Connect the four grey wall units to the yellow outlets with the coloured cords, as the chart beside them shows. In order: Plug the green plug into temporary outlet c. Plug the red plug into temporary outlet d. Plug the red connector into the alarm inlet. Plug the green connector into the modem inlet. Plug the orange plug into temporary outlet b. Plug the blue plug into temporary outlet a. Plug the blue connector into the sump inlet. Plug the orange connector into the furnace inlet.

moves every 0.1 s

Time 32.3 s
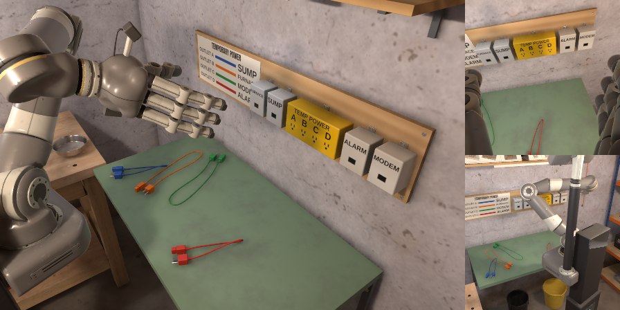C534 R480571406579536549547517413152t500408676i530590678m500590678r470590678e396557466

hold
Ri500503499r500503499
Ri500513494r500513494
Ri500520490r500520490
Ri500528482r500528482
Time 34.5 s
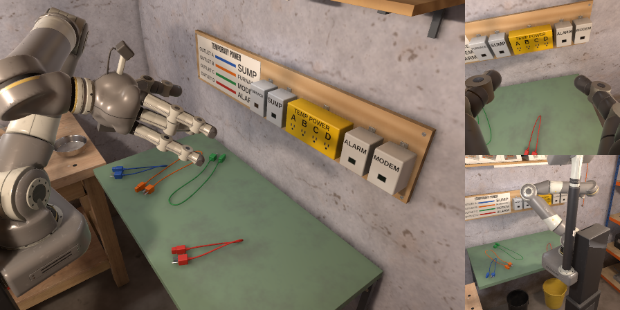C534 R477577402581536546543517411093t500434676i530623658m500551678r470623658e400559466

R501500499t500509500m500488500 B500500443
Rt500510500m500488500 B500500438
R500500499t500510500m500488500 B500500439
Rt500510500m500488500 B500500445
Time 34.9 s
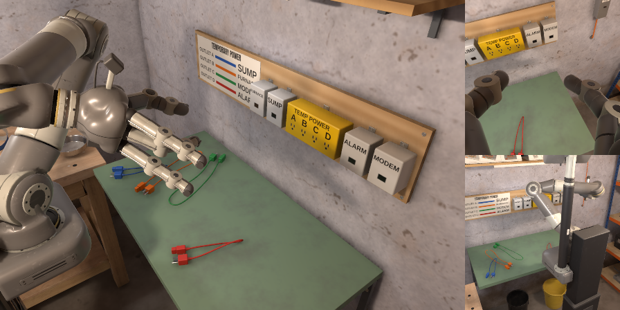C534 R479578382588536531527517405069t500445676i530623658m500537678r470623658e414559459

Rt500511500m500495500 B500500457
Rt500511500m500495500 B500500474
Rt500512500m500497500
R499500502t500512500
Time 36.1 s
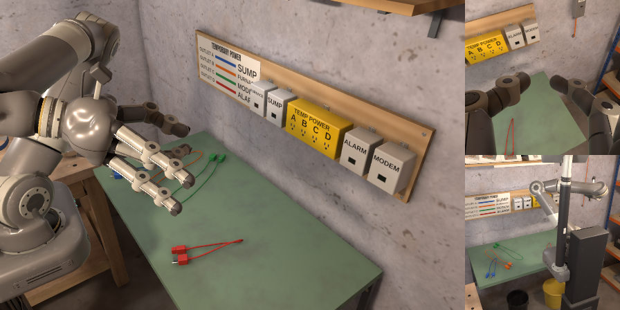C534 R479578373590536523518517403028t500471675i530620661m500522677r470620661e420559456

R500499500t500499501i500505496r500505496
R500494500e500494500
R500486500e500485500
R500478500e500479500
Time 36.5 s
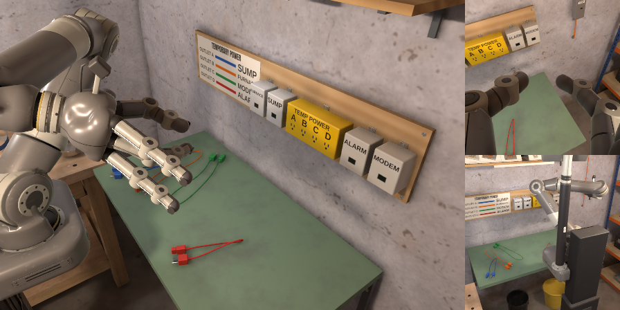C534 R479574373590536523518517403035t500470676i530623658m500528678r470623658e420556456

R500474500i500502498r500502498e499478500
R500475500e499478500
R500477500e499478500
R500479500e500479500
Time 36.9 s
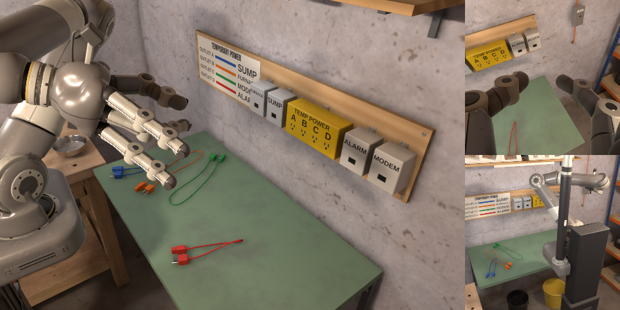C534 R479563373590536523518517403035t500470676i530623659m500528678r470623659e420546456

R500480500e500479500
R500480500e500479500
R500484500e501480500
R500491500e502486500
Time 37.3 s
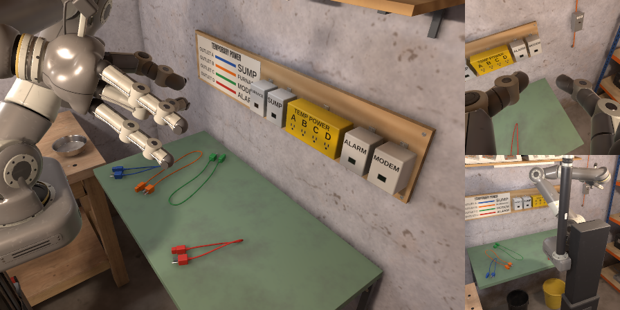C534 R478555373590536523518517403035t500470676i530623659m500528678r470623659e420537456

hold
hold
hold
hold
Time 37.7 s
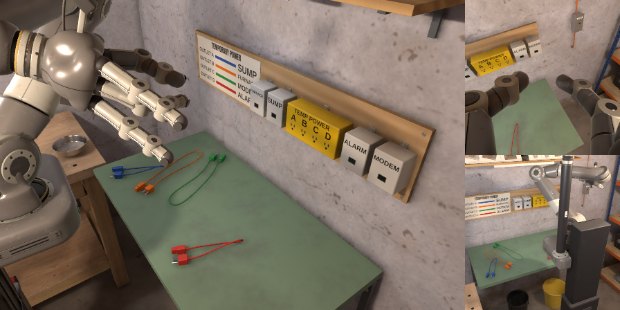C534 R478554373590536523518517403035t500470676i530623659m500528678r470623659e420536456

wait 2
R501501500
R502502501501500501500
R504504502503500502500
R506506502504500503500
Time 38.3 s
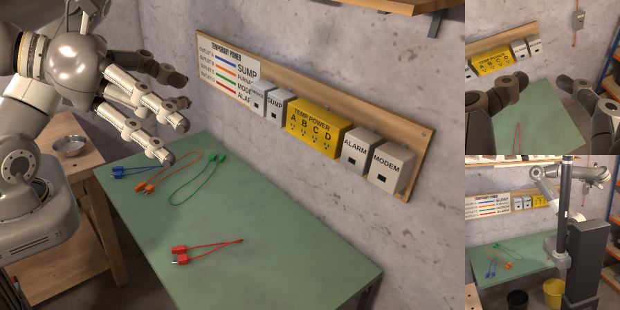C534 R479555374590537524518519403035t500470676i530623659m500528678r470623659e420536456

R507508503504500504500
R509510504505500505500
R510511506506500506500
R511513507506500507500
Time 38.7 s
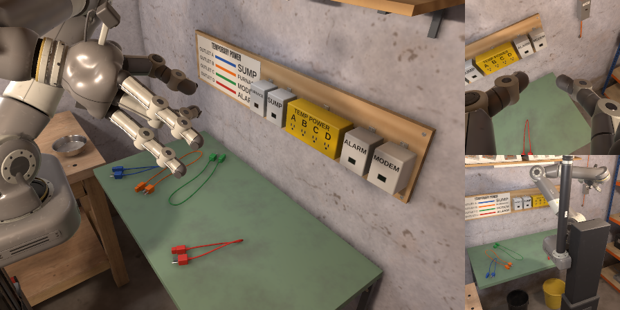C534 R483560376587541527516528405035t500470676i530623659m500528678r470623659e421536455

R513515507507501507500
R514518508508501508500
R514520510508501509500
R515522512509501510500
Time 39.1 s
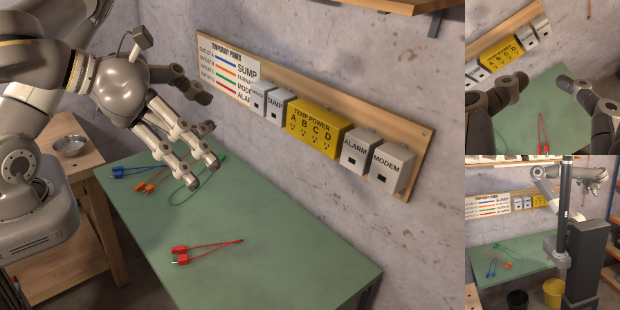C534 R489568380581549532511541409035t500470676i530623659m500528678r470623659e422537456

R515524513509502511500
R515526515509502512500
R516528517510502513500
R515531518510502514500
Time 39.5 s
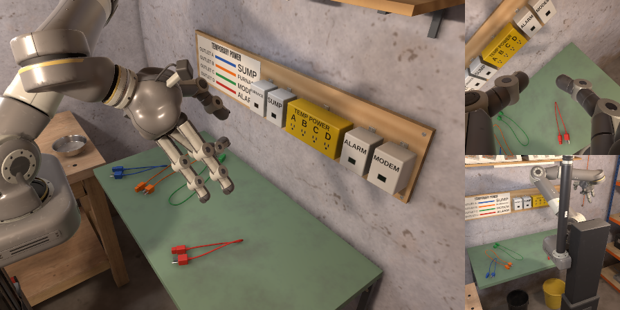C534 R496580387572558538500555416035t500470676i530623659m500528678r470623659e423538456

R514533519509503514500
R513535522509503515500
R512537525509503516500
R511538527509504517500
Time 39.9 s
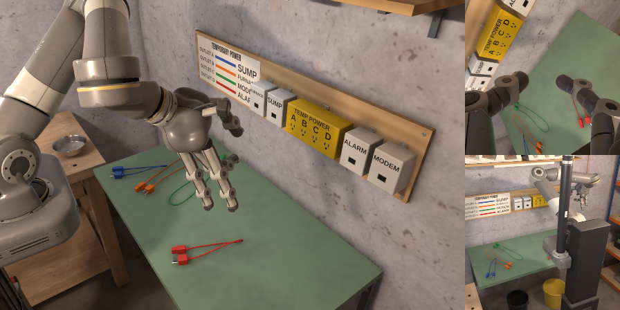C534 R502596396559567545483565426035t500470676i530623659m500528678r470623659e425540457

R508541528508504518500e500504503
R506542530507504518500e500504503
R503543532507505518500e500505504
R501545535506505519500e501506505
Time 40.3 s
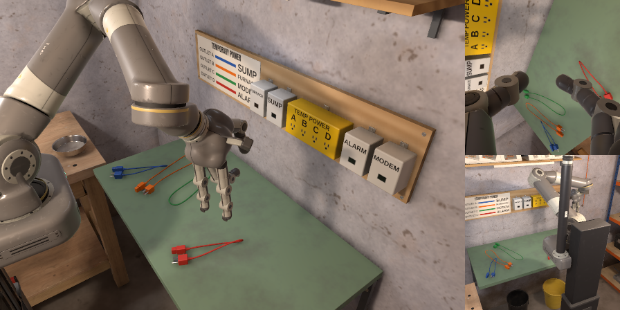C534 R504615410542575550460565436035t500470676i530623659m500528678r470623659e425542458

R498545537505505520500e501507505
R495546537504505520500e501507505
R493546538504505519500e501507504
R492545539503505518500e501507505
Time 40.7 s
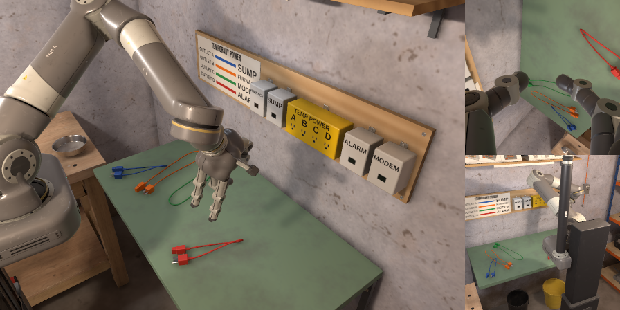C534 R502635427522581554437554444035t500470676i530623659m500528678r470623659e426545460

R493545539501506517500e501507505
R494545539499506515500e500506505
R497545539498507513500e502507504
R500545538498508511500e503508504
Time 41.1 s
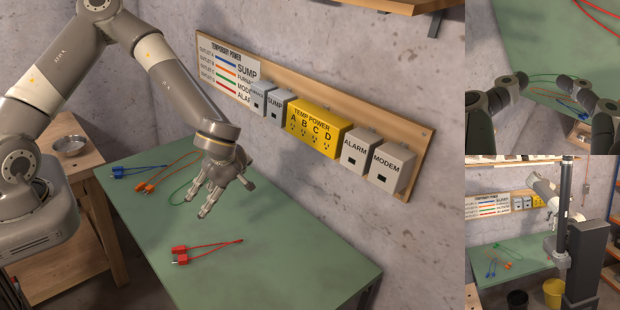C534 R499656444507585552421537451035t500470676i530623659m500528678r470623659e428548462

R503544538498508508500e504508503
R505543538497509506500e504508503
R505542539496510505500e504508503
R505541541497510504500e504508503
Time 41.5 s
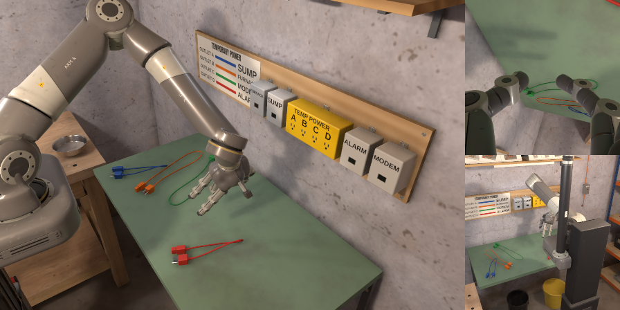C534 R500676461504587548411525461035t500470676i530623659m500528678r470623659e430552463

R504538541498510502500e505508502
R502535542498510501500e504507502
R499532543498510501500e503506502
R496529544499511502500e503506501
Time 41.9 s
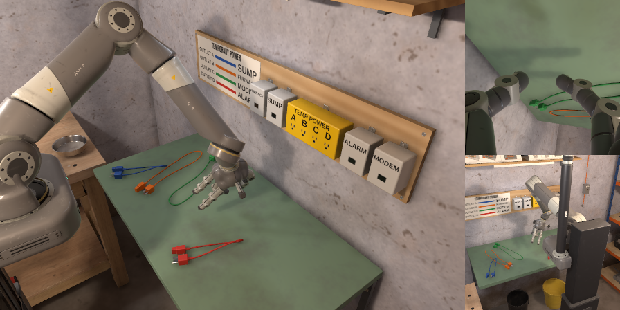C534 R501692480507589545406521474035t500470676i530623659m500528678r470623659e433556463

R494526544500511502500e504506501
R493523545500511501500e503505501
R492519545500511501500e503505501
R490515544501511501500e503505500
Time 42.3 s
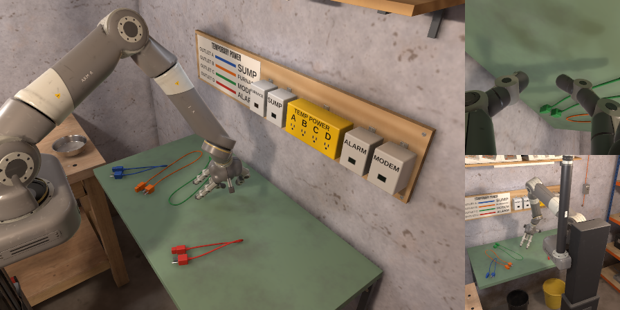C534 R498703500512589544402517491035t500470676i530623659m500528678r470623659e435559464

R489512542501510501500e504505500
R488509541502510501500e504505500
R488506540502511502500e504505500
R487504538502511502500e503504500
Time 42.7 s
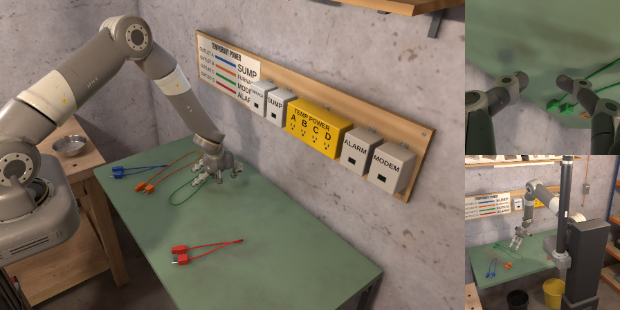C534 R493707519516589543401515507035t500470676i530623659m500528678r470623659e437561464

R487500537502511502500e503504500
R487498534503510502500e503503499
R488496533503510502500e503503499
R489495530502510502500e502503500
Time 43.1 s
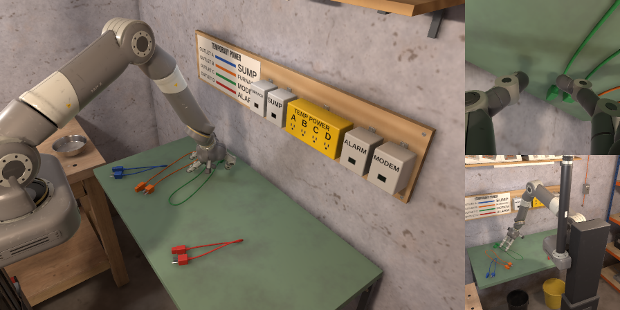C534 R487707534521588544403511524035t500470676i530623659m500528678r470623659e438563464

R489494528502509502500e502503500
R490493525503509502500
R491491523503509502500
R490491521502508502500
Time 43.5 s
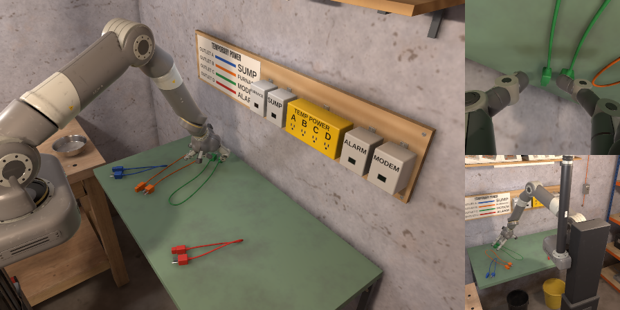C534 R482704546524587543408507538035t500470676i530623659m500528678r470623659e438564465

R492492518502507502500
R493492516502506502500
R493492515501506502500e506502496
R495492512501506502500e508502495
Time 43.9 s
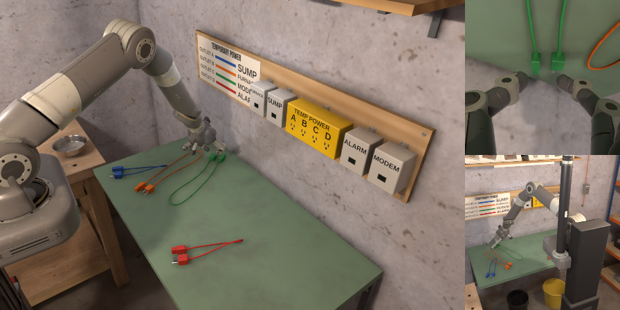C534 R479700553526587543412503547035t500470676i530623659m500528678r470623659e439564464

R496494509501504502500e504501497
R496495507501503502500e502501499
R496496506501503501500e501501500
R498497504
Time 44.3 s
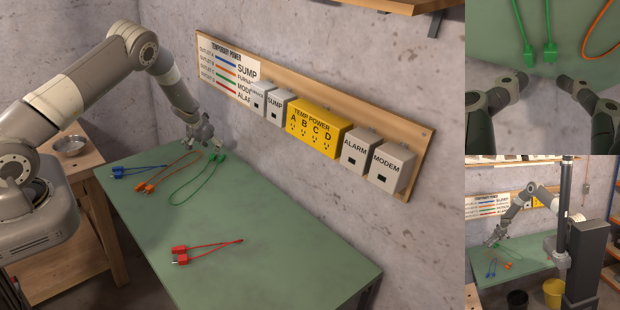C534 R477698556527587542415501553035t500470676i530623659m500528678r470623659e440565463

R499498502501501500500
hold
hold
R500500500
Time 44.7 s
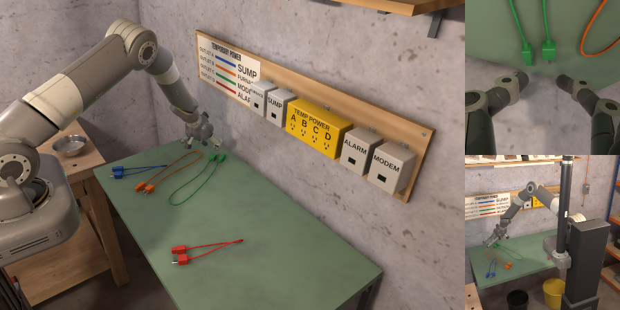C534 R477697557527586543415500553035t500470676i530623659m500528678r470623659e440565464

hold
hold
R500503501
R499508503502499500500
R498513503503498499500
